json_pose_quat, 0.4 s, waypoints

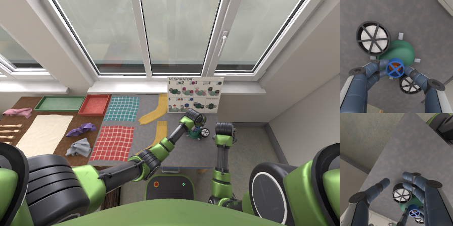R 402 -323 865, 0 0 -100, -64 77 0, 27, tips 0 -23 145, 12 21 146, -12 21 147. L 486 -193 829, 0 0 -100, 49 -87 0, 28, tips 0 22 144, 12 -23 146, -12 -23 145. Base. Head 0 57. Camera 100 0 1634, 54 0 -84, 0 -100 0
{"right": {"position": [0.402, -0.323, 0.865], "rotation": [0.001, -0.341, 0.940, -0.001], "gripper": 0.027, "thumb": [0.000, -0.023, 0.145], "index": [0.012, 0.021, 0.146], "middle": [-0.012, 0.021, 0.147]}, "left": {"position": [0.486, -0.193, 0.829], "rotation": [0.002, 0.967, 0.253, 0.002], "gripper": 0.028, "thumb": [0.000, 0.022, 0.144], "index": [0.012, -0.023, 0.146], "middle": [-0.012, -0.023, 0.145]}, "base": [0.000, 0.000, 0.000], "head": [0.002, 0.999]}

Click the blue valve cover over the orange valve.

{"right": {"position": [0.402, -0.324, 0.864], "gripper": 0.026, "index": [0.012, 0.021, 0.147]}, "left": {"position": [0.485, -0.191, 0.817], "rotation": [-0.001, 0.967, 0.253, -0.001], "gripper": 0.013, "thumb": [0.000, -0.005, 0.131], "index": [0.012, -0.001, 0.138], "middle": [-0.012, -0.001, 0.138]}}
